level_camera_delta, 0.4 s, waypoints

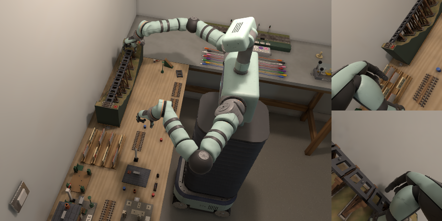R -142 1207 1484, 1 100 2, -98 0 19, 35, tips 13 6 105, 13 71 106, 5 37 56. L -24 1162 891, 0 100 0, 91 0 -42, 39, tips 13 -4 104, 13 -74 105, 5 -36 62. Base. Camera 1394, 5 76 64, 100 -7 0

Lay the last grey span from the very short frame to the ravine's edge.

R610494498499492500505t500498500i500504500m500500506 L501499500t500500500i500500500m500500500 B500500500
